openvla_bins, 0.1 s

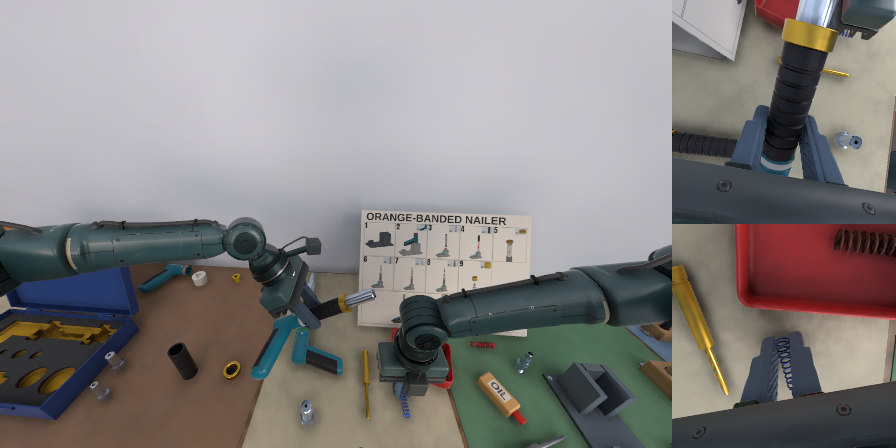R 132 327 445, 1 86 51, 100 1 -2, 12. L -41 182 451, 52 76 38, -9 49 -86, 29. Base. Camera 527, 0 -87 -50

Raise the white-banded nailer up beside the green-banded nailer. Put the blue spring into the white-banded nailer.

130 116 121 128 132 128 0 133 128 128 128 128 128 1 128 128 128
